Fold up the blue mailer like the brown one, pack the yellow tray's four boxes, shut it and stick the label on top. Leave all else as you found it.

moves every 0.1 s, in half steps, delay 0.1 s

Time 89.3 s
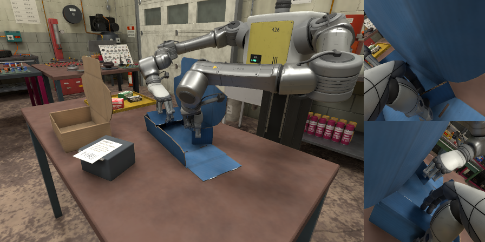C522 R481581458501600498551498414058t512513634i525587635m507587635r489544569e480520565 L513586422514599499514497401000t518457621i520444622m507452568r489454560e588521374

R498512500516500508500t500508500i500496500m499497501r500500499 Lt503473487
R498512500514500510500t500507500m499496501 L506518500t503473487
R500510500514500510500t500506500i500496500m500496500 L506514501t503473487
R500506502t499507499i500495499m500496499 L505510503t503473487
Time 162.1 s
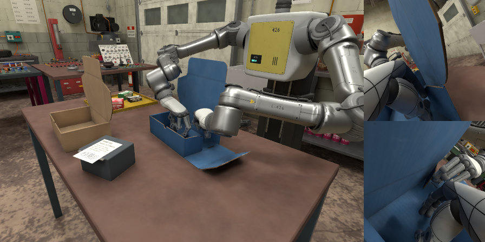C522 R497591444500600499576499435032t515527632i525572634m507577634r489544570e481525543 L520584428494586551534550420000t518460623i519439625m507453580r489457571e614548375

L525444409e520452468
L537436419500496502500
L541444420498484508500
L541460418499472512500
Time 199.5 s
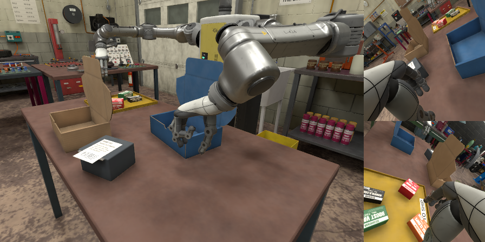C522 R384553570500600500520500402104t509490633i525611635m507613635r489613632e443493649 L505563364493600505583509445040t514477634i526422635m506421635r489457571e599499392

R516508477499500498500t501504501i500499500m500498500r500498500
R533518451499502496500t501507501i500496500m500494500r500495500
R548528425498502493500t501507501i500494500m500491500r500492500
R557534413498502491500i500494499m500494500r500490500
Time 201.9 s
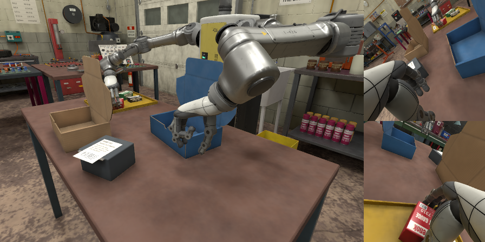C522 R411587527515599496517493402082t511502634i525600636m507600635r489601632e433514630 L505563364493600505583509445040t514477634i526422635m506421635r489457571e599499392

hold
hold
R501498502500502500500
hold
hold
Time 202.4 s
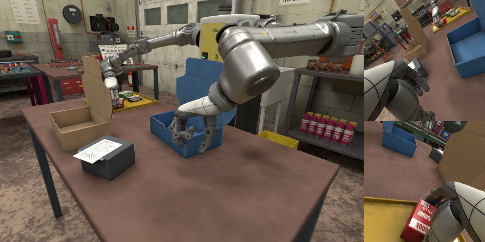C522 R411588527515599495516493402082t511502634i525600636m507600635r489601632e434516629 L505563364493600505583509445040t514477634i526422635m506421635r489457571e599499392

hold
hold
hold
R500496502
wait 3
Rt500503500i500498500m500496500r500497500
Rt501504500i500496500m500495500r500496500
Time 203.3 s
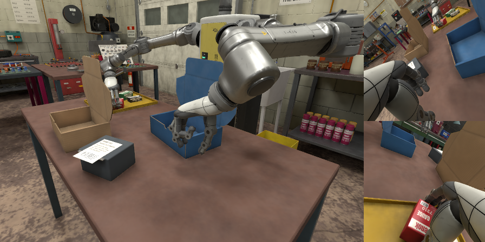C522 R411587527515599495516493402082t511502634i525600636m507600635r489601631e433516630 L505563364493600505583509445040t514477634i526422635m506421635r489457571e599499392

Rm500495500r500495500
Rt501504500i500496500m500495500r500495500
Rt501504500i500496500m500495500r500495500
Rt501504500m500495500r500495500
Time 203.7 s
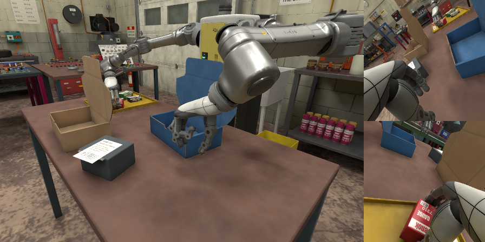C522 R411587527515599495516493402072t511507634i525595636m507594635r489595631e433516630 L505563364493600505583509445040t514477634i526422635m506421635r489457571e599499392

Rt501504500i500496500m500495500r500495500
Rt500499500i500496500m500501500r500495500
Ri500496500m500501500r500500499
Rt500502500i500501500m500499500
Rt501509500i500499500m500497500r500499500
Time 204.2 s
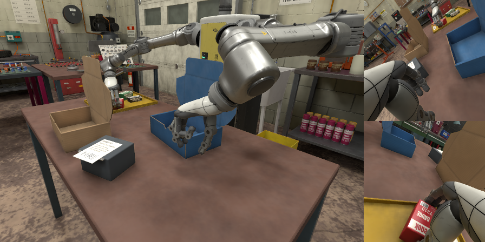C522 R411587527515599495516493402069t511506634i525591636m507592635r489590631e433516629 L505563364493600505583509445040t514477634i526422635m506421635r489457571e599499392

Rt501515500i500496500m500495500
Rt501516499i500492499
Rt501515499m500495499
Rt501515499i500492499m500494499r500497500
Rt501515499
R501480502t501515499i499492500
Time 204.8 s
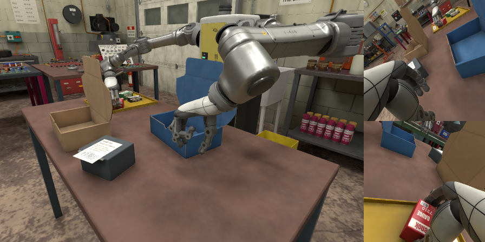C522 R411587527515599495516493402065t512510634i525591635m507591635r489591631e433516630 L505563364493600505583509445040t514477634i526422635m506421635r489457571e599499392

R501450502t501515499
R505414497t500515499e494452507
R516390487500498500500t500515499
R535394466500494500500t500515499
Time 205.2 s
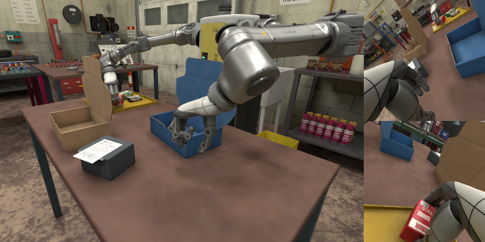C522 R411578527515599495516493402065t512510634i525591635m507591635r489591631e433510631 L505563364493600505583509445040t514477634i526422635m506421635r489457571e599499392

R562424433500490500500t500515499
R578452410500486500500t500515499
R587462402500486500500t500515499e471496420
R586464404498486500500t500515499e473496417
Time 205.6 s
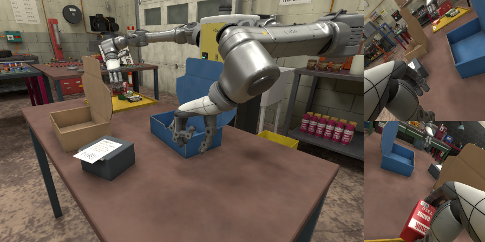C522 R422562514515599497523493403065t512510634i525590635m507591635r489591631e429504624 L506563364493600505583509445040t514477634i526422635m506421635r489457571e599499392

R590466405498486500500t500515499e476498407
R590472405498484500500t500515499
R590478405498484500500t500515499
R588486403498486500500t500515499
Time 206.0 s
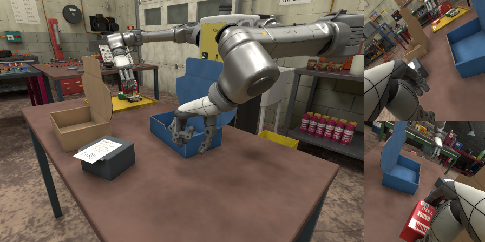C522 R441555494515599499533494406065t512510634i525590635m507591635r489591631e424503605 L505563364493600505583509445040t514477634i526422635m506421635r489457571e599499392

R588494403498486500500t500515499
R590504403500486500500t500515499e506510378
R588510405498486500500t500515499e514510378
R588516405498486500500t500515499
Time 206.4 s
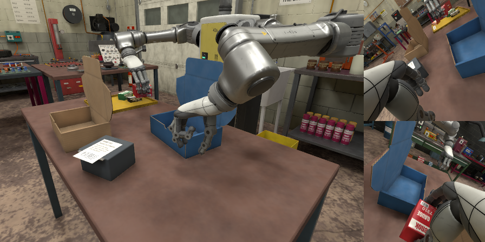C522 R459554472516599501543494410065t512510634i525590635m507591635r489591631e424505581 L505563364493600505583509445040t514477634i526422635m506421635r489457571e599499392

R588518405498486500500t500515499
R588524405498486501500t500515499
R586530406498486501500t500515499
R570554427498490500500t500515499
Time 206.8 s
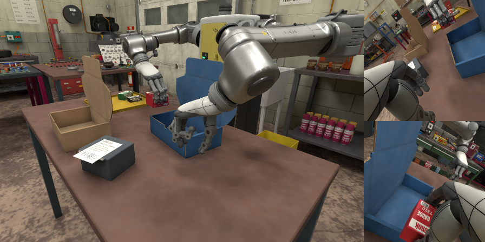C522 R478559452515599503552494415065t512510634i525590635m507591635r489591631e430509555 L505563364493600505583509445040t514477634i526422635m506421635r489457571e599498392

R543590459t500515499e540554448
R519608488t500515499e527564482
R505598503t500515499e521562497
R500574506t500515499e516548500
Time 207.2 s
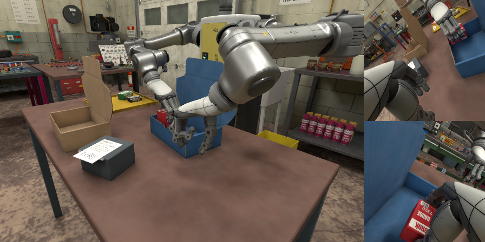C522 R488575441516599503556494418065t512510634i525590635m507591635r489591631e438518542 L505563363493600505583509445040t514477634i526422635m506421635r489457571e599498392

R499548504498500501500t500515499e513532499
R501526502t500515499e507516498 L503500503500498500500
R501508502t500515499
Rt500515499
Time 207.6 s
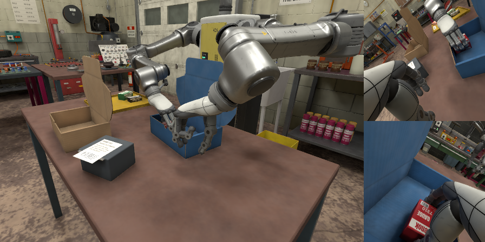C522 R488587441515599503556493418065t512510634i525590635m507591635r489591631e441526543 L505563364493600505584509446040t514477634i526422635m506421635r489457571e599498393

Rt500515499
Rt499515499
Rt500507500i500496500m500497500r500499500 L501496502
Rt500501500i500499500m500499500r500499500
R501498502t500499500i500501500m500501500r500501500
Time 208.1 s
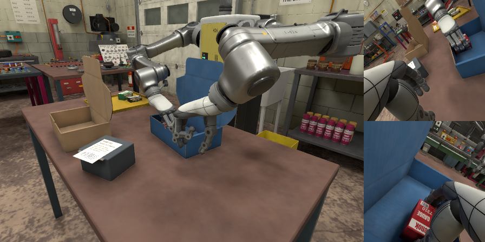C522 R488587441515599502556493418066t512509634i525591635m507591635r489591631e441526543 L505563364493600505584509446040t514477634i526422635m506421635r489457571e599498393

hold
Rt500501500i500502500m500502500r500502500
Rt500499500r500502500
Rt500498500i500503500m500503500r500503500
Rt500497500
Rt500499500r500503500
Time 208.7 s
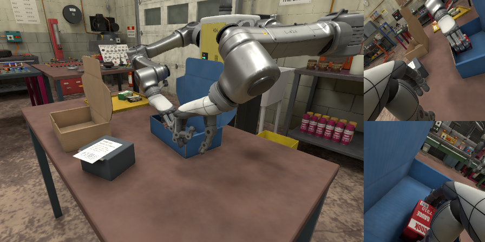C522 R488587441515599502556493418072t511506634i525594635m507594635r489594631e441526543 L506563364493600505584509446040t514477634i526422635m506421635r489457571e599498393

Rm500501500
R500486502t500501500r500501500
R500466502
R501442502
R501422504
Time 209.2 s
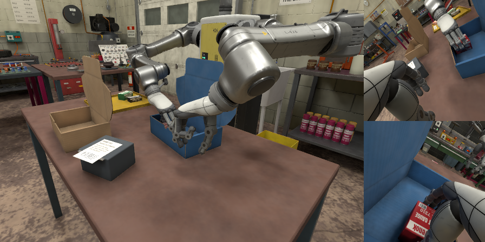C522 R488584441515599502556493418073t511506634i525595635m507595635r489596631e440524543 L505563364493600505584509446040t514477634i526422635m506421635r489457571e599498393

R501418504
R501430502
R501454502
R501476502
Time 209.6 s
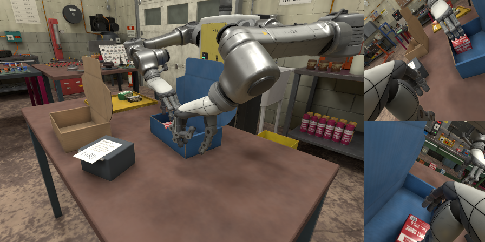C522 R488569441515599502556493418073t511506634i525595635m507595635r489596631e437516543 L506563364493600505584509446040t514477634i526422635m506421635r489457571e599498393

hold
hold
hold
R472492520500504500500t501503500i500498500m500498500r500497500e486488521
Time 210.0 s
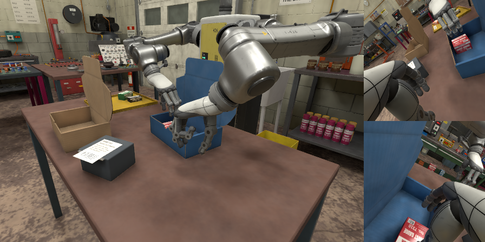C522 R488566441515599502556493418073t511506634i525595635m507595635r489596631e437514543 L505563364493600505584509446040t514477634i526422635m506421635r489457571e599498393

R441482539500510500500t500507500i500497500
R412474556500516500500t500501500i500499500r500499500
R397470567500518500500t500503500i500498500m500499500r500499500
R389470573500518500500t500499500i501500500
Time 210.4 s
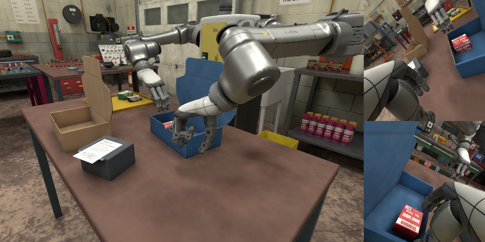C522 R475563449515599501549493413068t512510634i525593635m507593635r489594631e432512552 L505563364493600505584509446040t514477634i526422635m506421635r489457571e599498393

R388472575500520500500i500499500
R391478580500520500500i500501500e476484597
R394486585500520500500e481484598
R398492592502518500500e488486598
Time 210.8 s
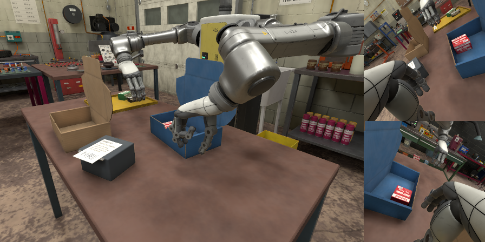C522 R451558465515599498536492407067t512510634i525593635m507593635r489593631e425508574 L506563364493600505584509446040t514477634i526422635m506421635r489457571e599498393

R402500595502518500500e494492596
R407508600502520500500e500496597
R412512604500520498500e506496598
R413516606500520500500
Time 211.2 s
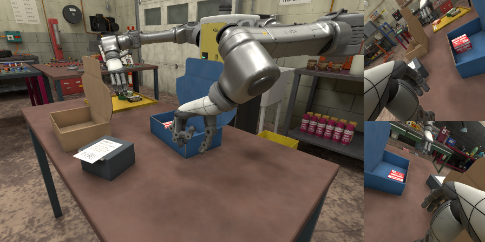C522 R431559485515599496523493403068t512510634i525593635m507593635r489593631e423506596 L505563364493600505584509446040t514477634i526422635m506421635r489457571e599498393

R413518606502520500500
R414518604502518500500
R414518604500518500500
R413518606500520500500e522490569
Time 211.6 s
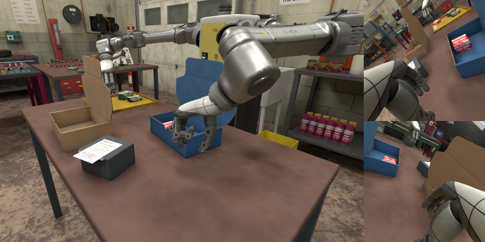C522 R412562507514599494509493401068t512510634i525593635m507593635r489593631e427506616 L506563364493600505584509446040t514477634i526422635m506421635r489457571e599498393

R413516606502520500500
R415516607502520500500
R415518607500520500500
R416518605500520500500
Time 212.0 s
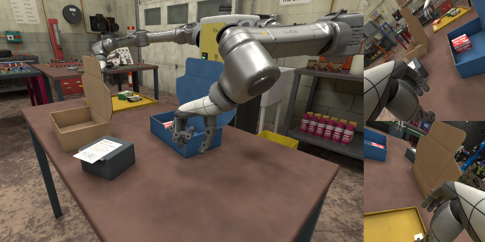C522 R394566529514599492494493400068t512510634i525593635m507593635r489593631e432504630 L506563364493600505584509446040t514477634i526422635m506421635r489457571e599498393

R416518603502518500500e514498526
R428514589502516500500
R446510569500512500500
R472506538501508502500
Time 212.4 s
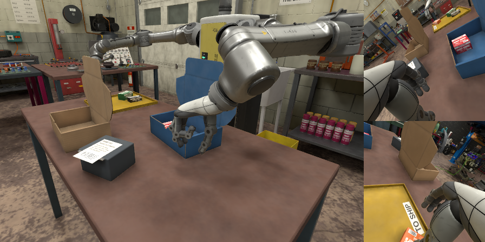C522 R378570548513599490482493402068t512510634i525593635m507593635r489593631e435504637 L505563364493600505584509446040t514477634i526422635m506421635r489457571e599498393

R490500514
hold
R502498500500500500500
hold
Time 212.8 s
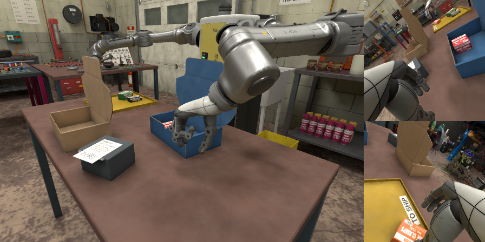C522 R375570551512599491479493402068t512510634i525593635m507593635r489593631e436505638 L506563364493600505584509446040t514477634i526422635m506421635r489457571e599498393

hold
R502512500
R504528501i500499500m500499500
R504544501
R501552502
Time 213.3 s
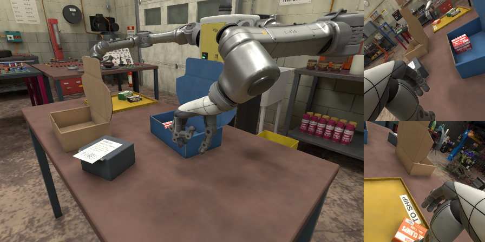C522 R375573551512599490479493402068t512510634i525593635m507593635r489593631e436506637 L505563364493600505584509446040t514477634i526422635m506421635r489457571e599498393

R501554502
R501552502
R504546501
R502536500e496518484
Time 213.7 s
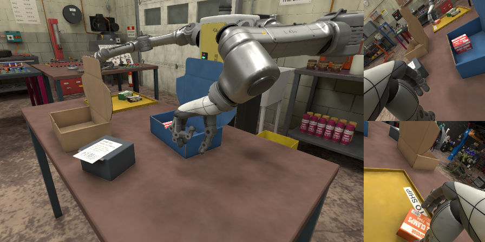C522 R375584551512599490479493402067t512510634i525592635m507592635r489593631e436513636 L505563364493600505584509446040t514477634i526422635m506421635r489457571e599498393

R501520502
hold
hold
hold
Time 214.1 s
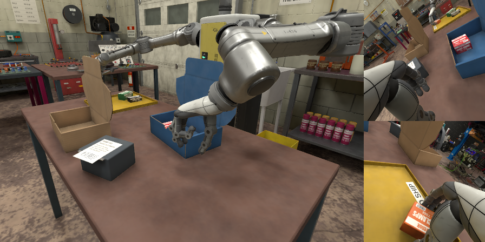C522 R375590551512599490479493402067t512509634i525592635m507592635r489593631e436515634 L505563364493600505584509446040t514477634i526422635m506421635r489457571e599498392

hold
Rt500501500i500498500m500498500r500498500
Rt501505500i500495500m500495500r500495500
hold
R502498500i500495500m500495500r500495500
Rt501504500i500495500m500495500r500495500
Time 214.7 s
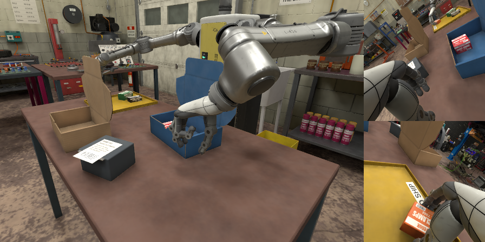C522 R375590551512599490479493402059t512513634i525588635m507588635r489589631e436515634 L505563364493600505584509446040t514477634i526422635m506421635r489457571e599498392

Rt501504500i500495500m500495500r500495500
Ri500495500m500495500r500495500
Rt500502500i500499500m500499500r500494500
Rt500508499i500497499m500499499
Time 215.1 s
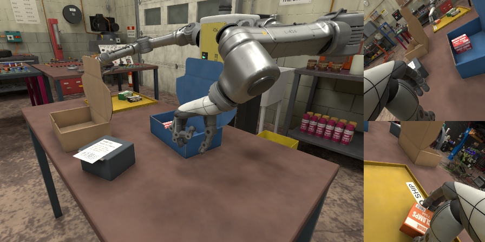C522 R375590551512599490479493402053t513515634i525583636m507583636r489583632e436515634 L505563364493600505584509446040t514477634i526422635m506421635r489457571e599498392

Rt501514498i500495499m500498499r500499500
Rt501516498i499493499m500497499r500498499
Rt501516498i499492499m500495499
R501492502t501515498
R501466502t501515498r500498500
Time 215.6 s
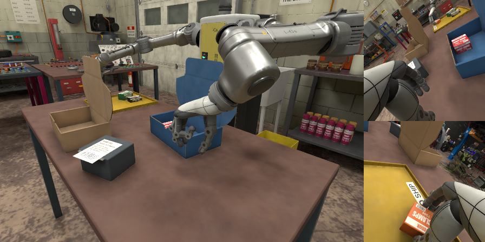C522 R375590551512599490479493402050t513517634i525583635m507583635r489583631e436515634 L505563364493600505584509446040t514477634i526422635m506421635r489457571e599498392

R502432500t501515498
R511402490t501515498
R524390479500496500500t501515498e498446510
R552416451500490500500t501515498e496456501
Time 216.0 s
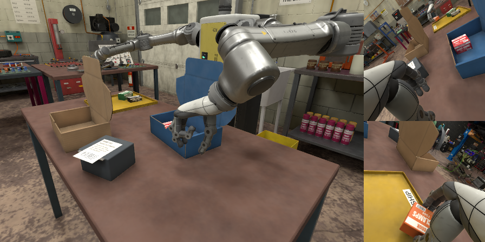C522 R376578550512599490479493402050t513517634i525583635m507583635r489583632e436509637 L505563364493600505584509446040t514477634i526422635m506421635r489457571e599498393

R577448424500486500500t500515498e491476487
R589472409500484498500t500515498e484490473
R591476408499482498500t500515498
R593478410498482500500t500515498
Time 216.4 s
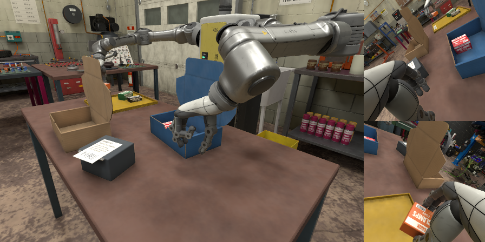C522 R390565536513599492488494401050t513517634i525583635m507583635r489583632e434502636 L506563364493600505584509446040t514477634i526422635m506421635r489457571e599498392

R593474410498484500500t500515498
R593476410498484500500t500515498
R593478410500482500500t500515498
R591478409500482500500t500515498e475504428
